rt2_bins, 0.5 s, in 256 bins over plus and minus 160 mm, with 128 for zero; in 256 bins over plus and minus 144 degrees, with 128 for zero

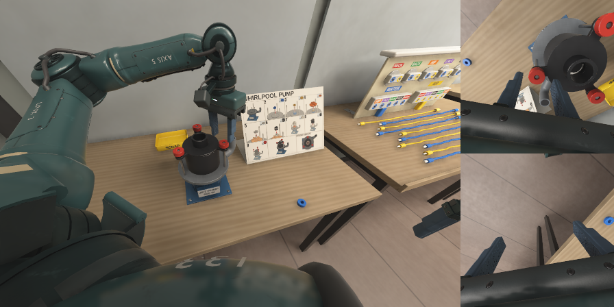R 383 -279 206, 0 0 -100, 0 100 0, 110. L 410 231 261, 0 1 -100, 13 99 1, 46. Base. Head 29 41. Camera 103 40 505, 66 36 -66, 48 -88 0

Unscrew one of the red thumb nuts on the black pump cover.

0 128 128 128 128 128 128 0 131 128 106 128 128 128 218 128 128 128 128 128
